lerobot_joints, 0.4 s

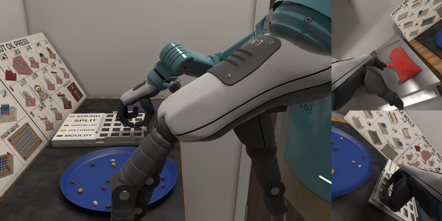R joints 18 60 -16 134 30 -86 58, 444 -332 56, 5 -1 -100, 96 -26 5, 0, tips 18 36 106, 19 53 108, 7 45 65. L joints 78 56 -41 132 66 -106 60, 446 244 237, 0 0 -100, -100 0 0, 96, tips 15 12 123, 21 -106 124, 4 -106 125. Torso joints 280. Base. Camera 517 422 391, -20 -92 -35, -98 21 0
{"right_j1.pos": 18.1, "right_j2.pos": 59.5, "right_j3.pos": -15.7, "right_j4.pos": 134.0, "right_j5.pos": 30.2, "right_j6.pos": -86.5, "right_j7.pos": 57.6, "right_grip.pos": 0, "right_thumb_x.pos": 17.7, "right_thumb_y.pos": 36.1, "right_thumb_z.pos": 106.0, "right_index_x.pos": 19.0, "right_index_y.pos": 53.0, "right_index_z.pos": 107.6, "right_middle_x.pos": 6.5, "right_middle_y.pos": 44.7, "right_middle_z.pos": 64.7, "left_j1.pos": 77.8, "left_j2.pos": 55.9, "left_j3.pos": -41.0, "left_j4.pos": 132.2, "left_j5.pos": 66.1, "left_j6.pos": -105.9, "left_j7.pos": 59.7, "left_grip.pos": 100, "left_thumb_x.pos": 15.2, "left_thumb_y.pos": 12.0, "left_thumb_z.pos": 123.1, "left_index_x.pos": 21.2, "left_index_y.pos": -105.7, "left_index_z.pos": 124.2, "left_middle_x.pos": 4.1, "left_middle_y.pos": -106.2, "left_middle_z.pos": 125.3, "t1.pos": 279.7, "forward.pos": 0.0, "left.pos": 0.0, "turn_left.pos": 0.0}

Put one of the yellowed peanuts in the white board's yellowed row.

{"right_j1.pos": 1.3, "right_j2.pos": 68.4, "right_j3.pos": -4.0, "right_j4.pos": 132.1, "right_j5.pos": 33.2, "right_j6.pos": -73.6, "right_j7.pos": 58.4, "right_grip.pos": 0, "right_thumb_x.pos": 18.4, "right_thumb_y.pos": 38.2, "right_thumb_z.pos": 104.6, "right_index_x.pos": 19.6, "right_index_y.pos": 50.6, "right_index_z.pos": 106.5, "right_middle_x.pos": 6.5, "right_middle_y.pos": 44.7, "right_middle_z.pos": 64.6, "left_j1.pos": 77.9, "left_j2.pos": 55.8, "left_j3.pos": -41.1, "left_j4.pos": 132.3, "left_j5.pos": 66.1, "left_j6.pos": -106.1, "left_j7.pos": 59.8, "left_grip.pos": 100, "left_thumb_x.pos": 15.2, "left_thumb_y.pos": 12.0, "left_thumb_z.pos": 123.1, "left_index_x.pos": 21.2, "left_index_y.pos": -105.7, "left_index_z.pos": 124.2, "left_middle_x.pos": 4.1, "left_middle_y.pos": -106.2, "left_middle_z.pos": 125.3, "t1.pos": 279.7, "forward.pos": -0.2, "left.pos": -0.1, "turn_left.pos": 0.0}
